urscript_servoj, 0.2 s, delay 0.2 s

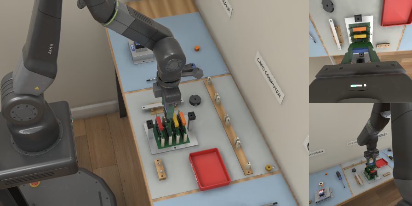R joints -2 32 101 0 48 2, 480 -48 155, 0 0 -100, 1 -100 0, 47. Torso joints 486. Base. Camera 255 -790 1121, 15 62 -77, 97 -24 0
servoj([-0.0396, 0.5557, 1.7543, 0.0022, 0.8315, 0.0281])
rq_move(146)
set_torso([0.486])
set_base([0.000, 0.000, 0.0000])

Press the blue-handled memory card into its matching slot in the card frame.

servoj([-0.0390, 0.5654, 1.7569, 0.0032, 0.8191, 0.0269])
rq_move(170)
set_base([0.000, 0.000, 0.0003])
